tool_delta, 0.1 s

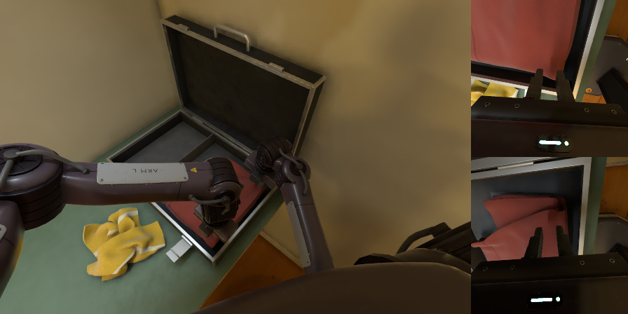R 70 655 406, -12 98 18, 75 21 -63, 21. L -65 655 246, -14 98 12, 75 19 -64, 21. Base. Head -20 52. Camera 762, 0 79 61, 100 0 0

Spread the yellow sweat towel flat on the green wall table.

R501491491497500500500 L500491491497500500500 B500500500
